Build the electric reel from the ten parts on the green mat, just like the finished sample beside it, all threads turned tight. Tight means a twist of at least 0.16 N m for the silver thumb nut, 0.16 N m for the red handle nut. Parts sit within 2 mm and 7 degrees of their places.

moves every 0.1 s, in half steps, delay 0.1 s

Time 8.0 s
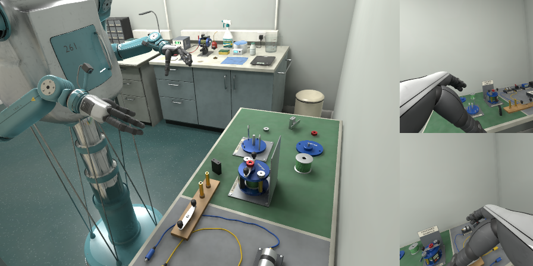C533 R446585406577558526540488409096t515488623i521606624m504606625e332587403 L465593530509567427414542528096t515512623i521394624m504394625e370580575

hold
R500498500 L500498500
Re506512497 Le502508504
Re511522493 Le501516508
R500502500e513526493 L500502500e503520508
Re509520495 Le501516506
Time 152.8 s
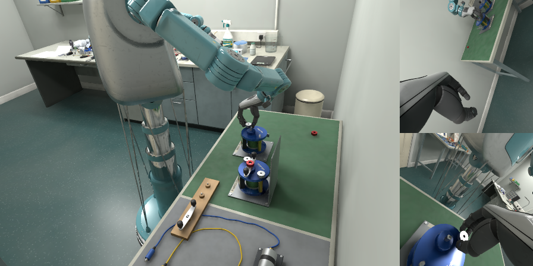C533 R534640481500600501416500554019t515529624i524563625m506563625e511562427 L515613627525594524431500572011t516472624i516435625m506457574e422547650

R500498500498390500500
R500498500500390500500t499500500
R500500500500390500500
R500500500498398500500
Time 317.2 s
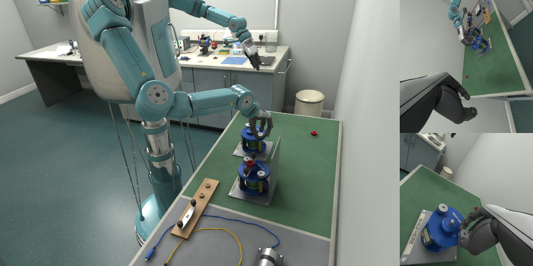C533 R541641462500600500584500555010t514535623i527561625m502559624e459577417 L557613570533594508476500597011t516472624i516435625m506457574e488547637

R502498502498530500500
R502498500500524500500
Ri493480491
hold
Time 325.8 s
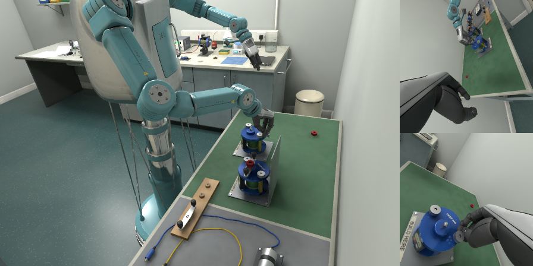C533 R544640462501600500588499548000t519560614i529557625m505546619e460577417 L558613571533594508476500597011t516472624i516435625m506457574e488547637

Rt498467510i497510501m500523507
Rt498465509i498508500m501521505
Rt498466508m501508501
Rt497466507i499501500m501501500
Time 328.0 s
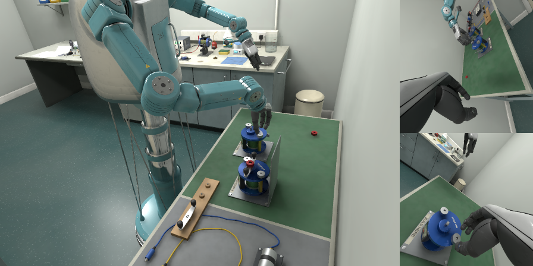C533 R542634462501600500563500577027t515526625i524568626m506568625e465571414 L557613570533594508476500597011t516472624i516435625m506457574e488547637

hold
hold
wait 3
R498502500
hold
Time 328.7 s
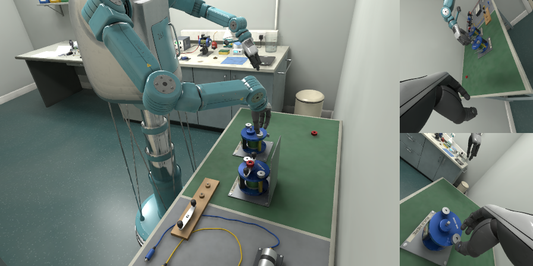C533 R542634462500600500560500580027t515526625i524568626m506568625e466571414 L557613570533594508476500597011t516472624i516435625m506457574e488547637

hold
R500510502
R498522502
R498526502
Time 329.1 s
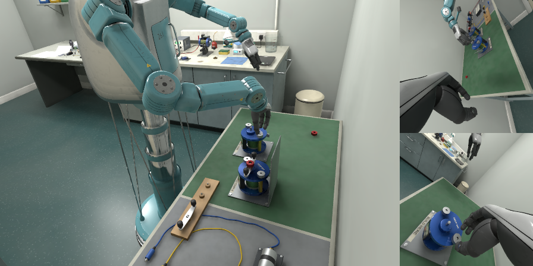C533 R542635462500600500560500580027t515526625i524568626m506568625e465571414 L557613570533594508476500597011t516472624i516435625m506457574e488547637

R498524502
R500520502
R500514500
R500508500
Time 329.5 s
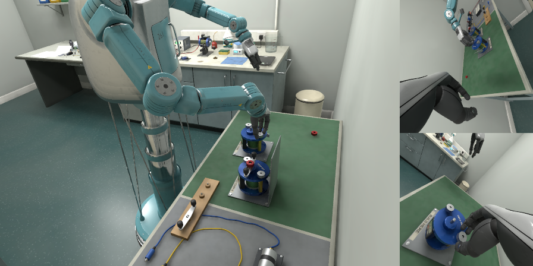C533 R542640463500600500560500580027t515526625i524568626m506568625e465573416 L557613570533594508476500597011t516472624i516435625m506457574e488547637

R500504500
hold
hold
Rt500503500i500497500m500498500
R498500502t500506500i500494500m500495500
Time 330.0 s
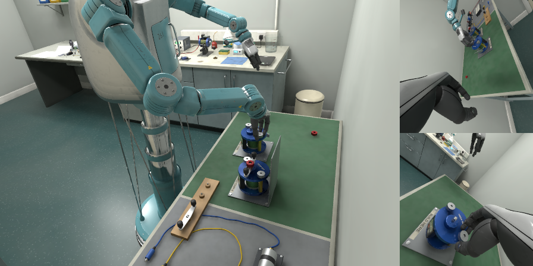C533 R542641463500600500560500580027t515526625i524568626m506568625e465573417 L557613570533594508476500597011t516472624i516435625m506457574e488547637

hold
Rt500505500i500494500m500495500
R500502500500508500500t500501500i500494500m500501500
R500502498500516500500t500507498i499496499m500497499
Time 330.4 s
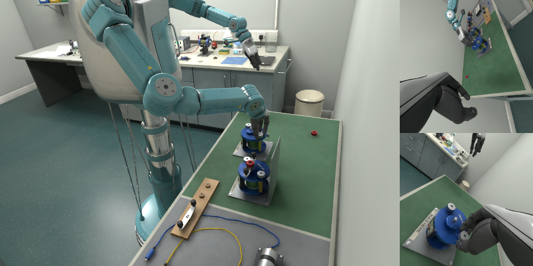C533 R541641463500600500560500580018t515530625i524562626m506564626e465573417 L557613570533594508476500597011t516472624i516435625m506457574e488547637

R498502498500526500500t502522492i498491496m500490496
R498502498500534500500t503529488i497488495m499486494
R500500498500538500500t504527489
R502500498500538500500i498487495m499485494
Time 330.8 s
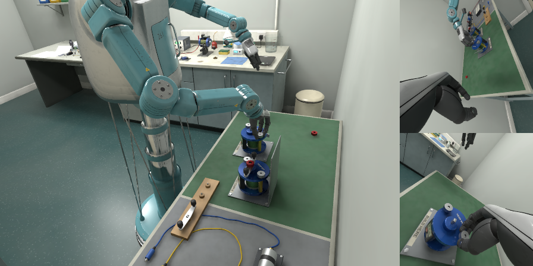C533 R541641463500600500573500568014t514533624i524560625m506564625e462575416 L557613570533594508476500597011t516472624i516435625m506457574e488547637

R504500498500538500500t506529488i498485495m500483493
R504500498500536500500t508532485i497484493m500481491
R502498498500524500500t509536482i496484493m499480490
hold
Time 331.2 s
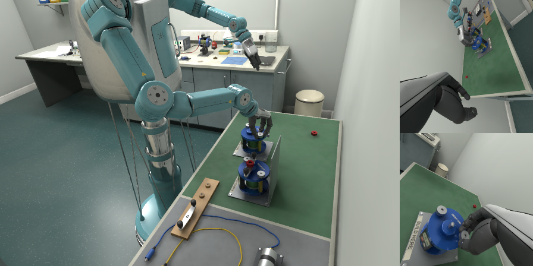C533 R541641463500600500589500546013t511533624i525558625m507564625e458578417 L557613570533594508476500597011t516472624i516435625m506457574e488547637

Rt511536483m497479490
hold
R504500496500502500500t512536482
R504500498500516500500
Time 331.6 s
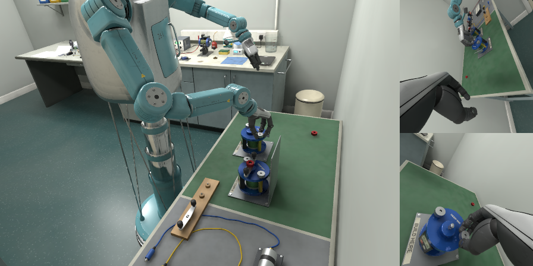C533 R541641463500600500591500543011t511534624i525558625m503563625e458579418 L557613570533594508476500597011t516472624i516435625m506457574e488547637

R504498498500528500500t512535482i495483493m503482491
R504498498500522500500
hold
hold
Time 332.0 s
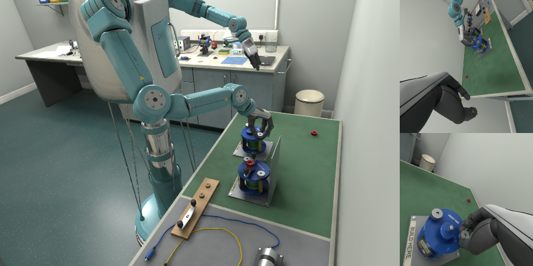C533 R541641463500600500595500530012t511534624i526559625m506564625e456581420 L557613570533594508476500597011t516472624i516435625m506457574e488547637

Rt513535482i494481491
R502500500500504500500e502498498
R502500500500516500500
R500500502500528500500t513536482i498478491
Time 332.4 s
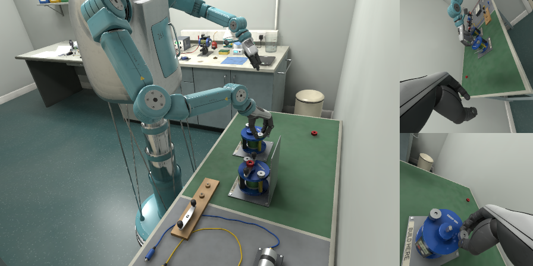C533 R542641463500600500596500529014t512533624i523562626m508562625e456581420 L557613570533594508476500597011t516472624i516435625m506457574e488547637

R500500504500522500500
hold
Rt513537481i494478490m497485492
hold
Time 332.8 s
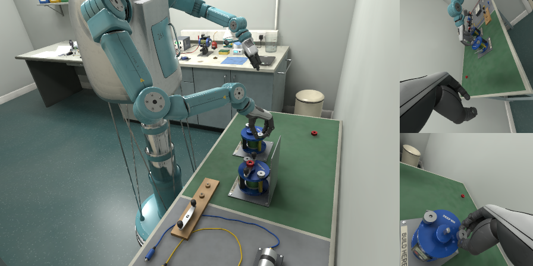C533 R542641462500600500599500516012t513533624i527561626m508559624e455583422 L557613570533594508476500597011t516472624i516435625m506457574e488547637

R499498508t510529488i495483494m499491496
R499490508t504510497i499494498m501497499
R499480506t500499500i501500500m502501500
R499472508t500499500i501500500m501501500
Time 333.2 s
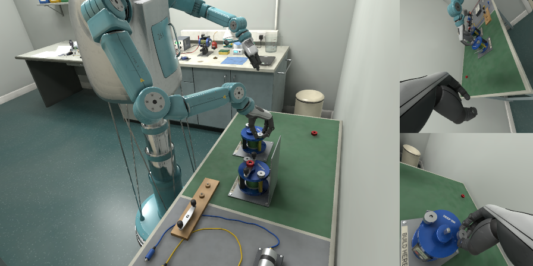C533 R542641462500600500599500516013t514533624i526562626m506559624e455583422 L557613570533594508476500597011t516472624i516435625m506457574e488547637

R499468508t500498500i501501499m501501499
R498478504t500498500i501502500m501502500
R500486500t500494500i499506500m500507501
R500492498t501495500i498505500
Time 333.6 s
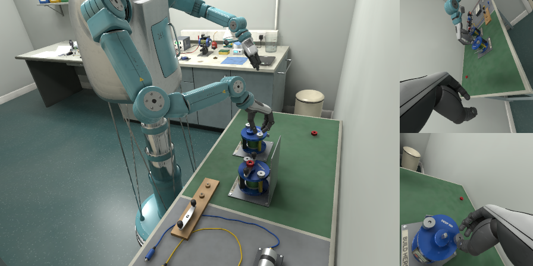C533 R542636463501600500599499516017t514530624i527564625m507561624e455582421 L557613570534594508476500597011t516472624i516435625m506457574e488547637

Ri497503500
hold
Rm499501500
hold
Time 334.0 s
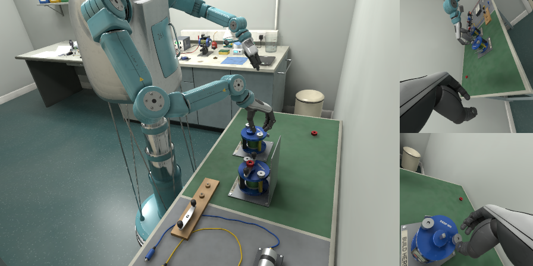C533 R542635463500600500599500516027t515526624i524568626m506567625e455582421 L557613570533594508476500597011t516472624i516435625m506457574e488547637

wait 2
Rt500496501i499505501m500497498
Rt500485502i497518502m499484486
Rt501472501i497528500m499477469
Rt501468498i494529497m500482459
Rt501477497i494520496m501493467
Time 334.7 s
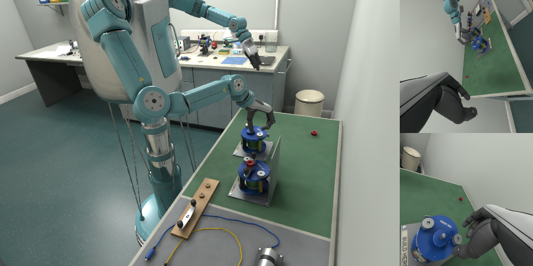C533 R542635463500600500599500516042t515511626i522586628m505551609e455582421 L557613570533594508476500597011t516472624i516435625m506457574e488547637

Rt500488497i495510497m501498484
Rm501499494
Rm500500497
hold
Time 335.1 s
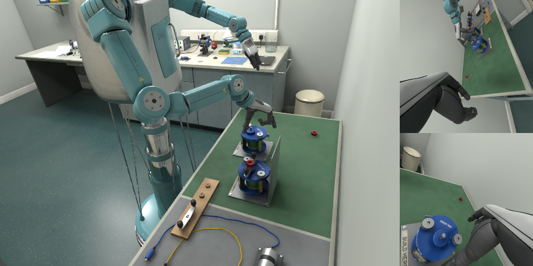C533 R542635463500600500599500516071t515489623i516606624m506543577e455582421 L557613570533594508476500597011t516472624i516435625m506457574e488547637

hold
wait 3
R500488500500496500500t500509502i500490502
R498474498500488500500t500514502i500485502
R489468487502478500500t500508502i500492502
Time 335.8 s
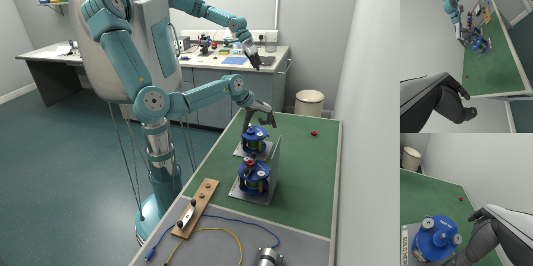C533 R542634463500600500599500517069t515490623i515603624m506544575e455582420 L557613570533594508476500597011t516472624i516435625m506457574e488547637

R479470475504468502500t500517502i500484502m500500497
R472476467504464502500t500502500i500496500m500500499
R468484462506462503500t500499499i500500499
R464492460506462503500t500496498i500503498m500500501
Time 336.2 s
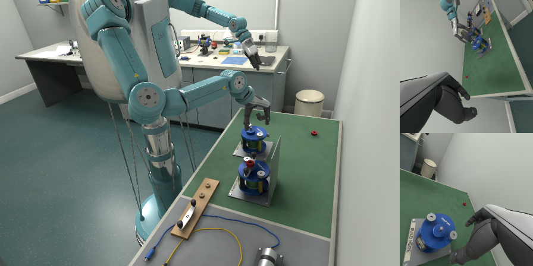C533 R538627458499600502593500537044t515506626i515586627m506544573e454576411 L557613570533594508476500597011t516472624i516435625m506457574e488547637

R464496460504462502500t500500499
R464500460504462502500t500503500i500499500
R464504460504462504500t500514500i500486500m500500499
R466504462504462504500t500502500i499500500m500500501
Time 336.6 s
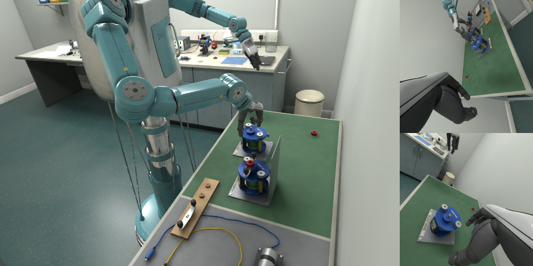C533 R530626450497600504579500561049t515503624i515589625m506544574e450568402 L557613570533594508476500597011t516472624i516435625m506457574e488547637

R466506462504460504500i500503500m500500501
R466506462504460504500
R464508462504462504500
R464508462504462504500i500501500
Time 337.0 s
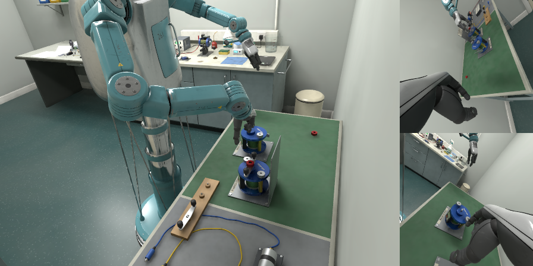C533 R523628442493600505558500581045t516506624i515588625m506544574e448564398 L557613570533594508476500597011t516472624i516435625m506457574e488547637

R464510460502462504500
R466508460502462504500
R466508462501460506500
R466508462499460506500
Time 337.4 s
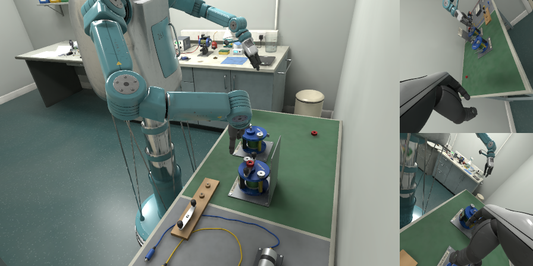C533 R515629433489599505534500594046t516505624i515589625m506544575e448563398 L557613570533594508476500597011t516472624i516435625m506457574e488547637

R466510462500462504500
R464510462500462504500
R464508464499462506500
R466508464499462506500
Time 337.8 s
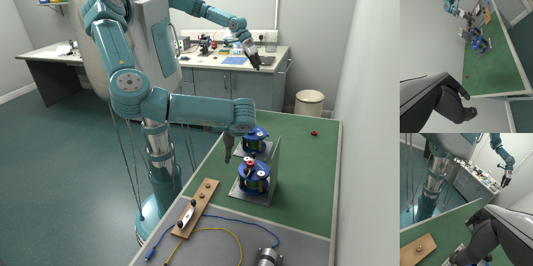C533 R507631425485599501506500600046t516505624i515589625m506544575e450563398 L557613570533594508476500597011t516472624i516435625m506457574e488547637

R466510462499462506500
R466510462497462506500
R464508462498462504500
R464508462498462504500
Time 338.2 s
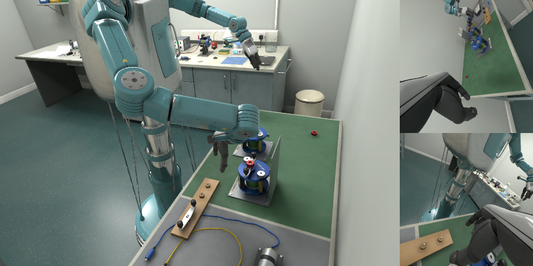C533 R500633417481598496478500598046t516505624i515589625m506544575e453562399 L557613570533594508476500597011t516472624i516435625m506457574e488547637

R464508462497462506500
R466510464497462506500
R466512464498462504500
R464514464496462504500
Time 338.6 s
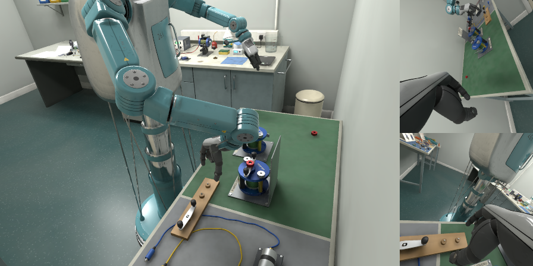C533 R492635408480597489451500587046t516505624i515589625m506544575e453561399 L557613570533594508476500597011t516472624i516435625m506457574e488547637

R464514464496462504500
R464516464495462506500e497492494
R466518466496462504500
R468522466496462504500
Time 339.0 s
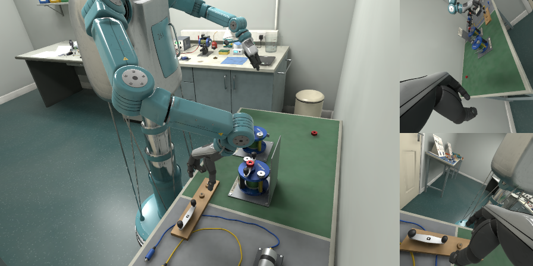C533 R484638400482596481429500570046t516505624i515589625m506544575e452560397 L557613570533594508476500597011t516472624i516435625m506457574e488547637

R469526470496462504500
R478526477498470502500
R487524487498478502500
R493518495498486502500
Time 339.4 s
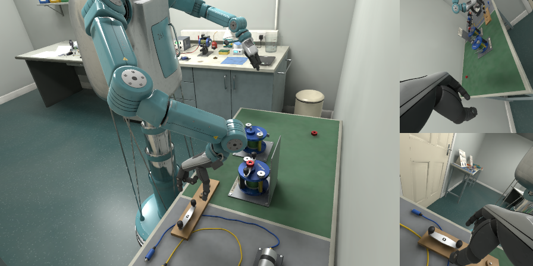C533 R479643394486596475413500549046t516505624i515589625m506544575e450561397 L557613570533594508476500597011t516472624i516435625m506457574e488547637

R498510500500492500500
hold
R500500500
hold
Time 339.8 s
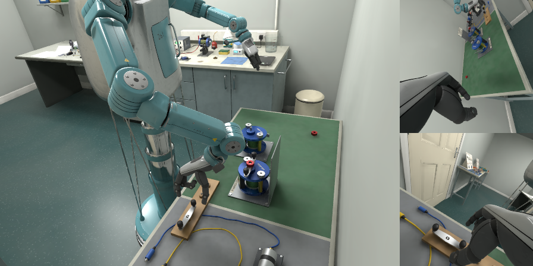C533 R478646393487596473410500543046t516505624i515589625m506544575e451562398 L557613570533594508476500597011t516472624i516435625m506457574e488547637

hold
R495508491498500500500t500505500i500495500
R490518483t500511500i500489500
R485532474t500511500i500488500
R483540472t500510500i500488500
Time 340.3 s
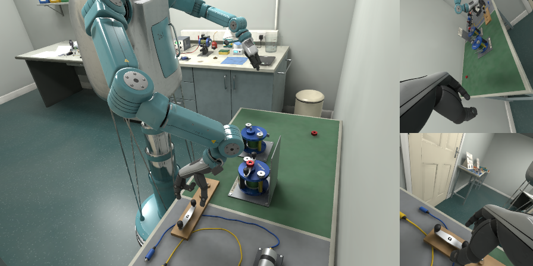C533 R477647391487595472410501543039t516509625i515584626m506544575e450562398 L557613570533594508476500597011t516472624i516435625m506457574e488547637

R487542476t500509500i500488500
R491538487t500509500i500488500
R497528494t499509500i500487500
R500518498t500510500i500494500
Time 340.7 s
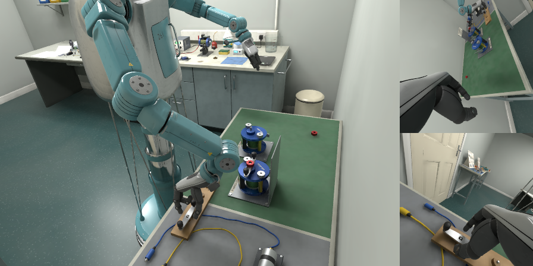C533 R474656386487595473410500543019t515522625i515568626m506544575e452566401 L557613570533594508476500597011t516472624i516435625m506457574e488547637

R500510498t500505500
Rt501503499i501494498m500500499
Rt501507497i502489496m500500497
Rt501513496i502484495
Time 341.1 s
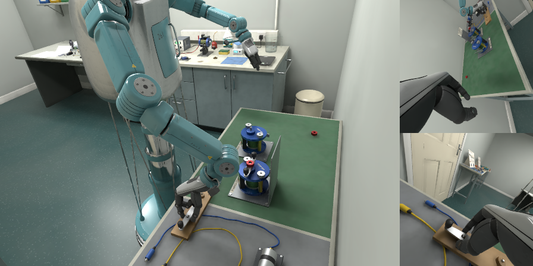C533 R474658386487595472410501543009t515529625i516562626m506544574e453568403 L557613570533594508476500597011t516472624i516435625m506457574e488547637

Rt501513496i502487496m500500497
R500500500t501514496i502487496m500500497
Rt501515496m500500497
R500500500500500502500t501514496i502486495m500500497
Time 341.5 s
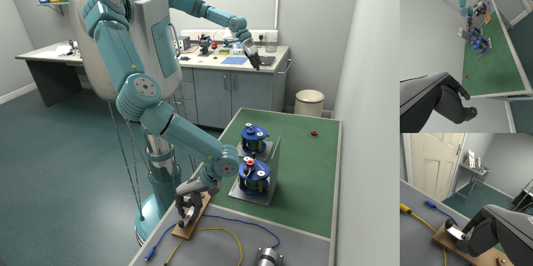C533 R474658386488595472410501543007t515529624i516559625m506544571e453567403 L557613570533594508476500597011t516472624i516435625m506457574e488547637

Rm500500497
hold
Rm500500497
hold
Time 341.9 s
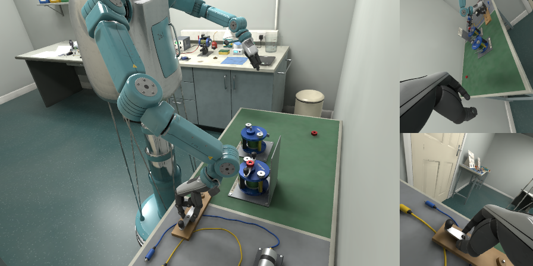C533 R474658386487595472410500543007t515530624i516559625m506544566e454568403 L557613570533594508476500597011t516472624i516435625m506457574e488547637

Rm500500497
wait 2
R500482502m500501499
R500464502500502500500
R502458502500510500500
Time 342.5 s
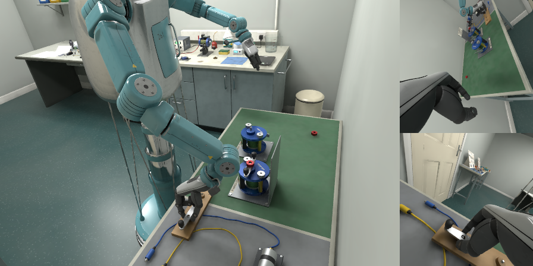C533 R474657386487595472410500543007t515530624i516559625m506544563e453567402 L557613570533594508476500597011t516472624i516435625m506457574e488547637

R506460505500520500500
R513462513500530500500
R520464522500536500500
R523470529500538500500
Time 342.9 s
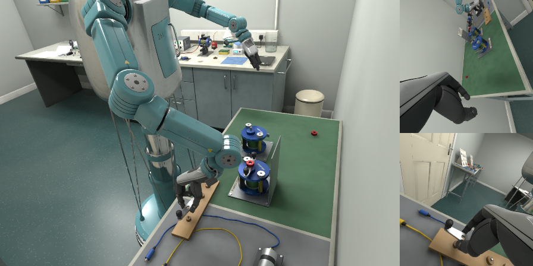C533 R475648388483595474416500555007t515530624i516559625m506545563e450563398 L557613570533594508476500597011t516472624i516435625m506457574e488547637

R525474531500540500500
R526478533502540500500
R528480535500538500500
R528484537500538500500
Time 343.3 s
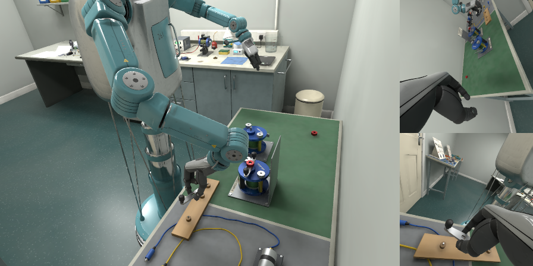C533 R480642394477595480435500576007t515530624i516559625m506545563e452562398 L557613570533594508476500597011t516472624i516435625m506457574e488547637

R528486537500540500500
R528488537500540498500
R530488538500538498500e500496498
R528488535502538500500
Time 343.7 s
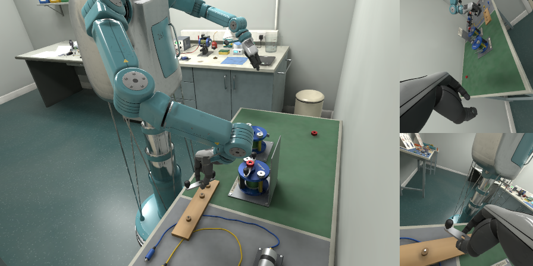C533 R486639403472595487460501592007t515530624i516559625m506545563e452562399 L557613570533594508476500597011t516472624i516435625m506457574e488547637

R528490535502538500500
R528492537500540500500
R528490537500540500500
R528490537500538498500
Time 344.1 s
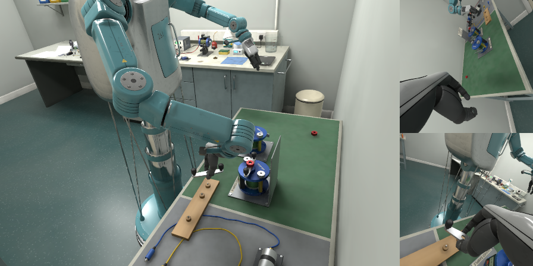C533 R492637411469595495487501599007t515530624i516559625m506545563e451562398 L557613570533594508476500597011t516472624i516435625m506457574e488547637

R528492537500538498500
R528490535500540500500
R528490535500540500500
R528490537500538498500
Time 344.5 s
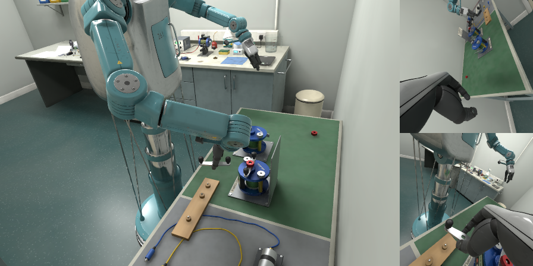C533 R498635419470595504516501599007t515530624i516559625m506545563e448563397 L557613570533594508476500597011t516472624i516435625m506457574e488547637

R526492539502538498500
R528490537502540500500
R528492535500540500500e485494492
R528492537500538500500
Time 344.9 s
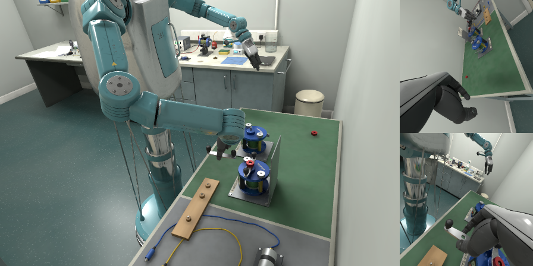C533 R504633428472595513544501590007t515530624i516559625m506545563e444563396 L557613570533594508476500597011t516472624i516435625m506457574e488547637

R526490537500538498500
R526490537500540498500
R526490537500540500500
R526492539502538500500
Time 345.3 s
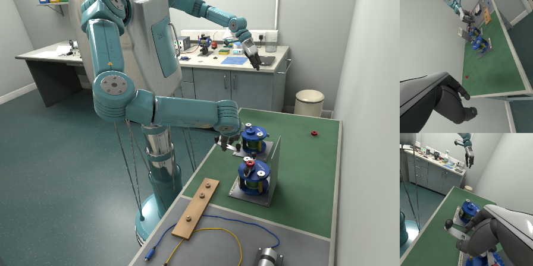C533 R510631436478595520568501574007t515530624i516559625m506545563e441562395 L557613570533594508476500597011t516472624i516435625m506457574e488547637

R528490537500538500500
R526492537500540500500
R526492539500540498500
R526492539500540498500
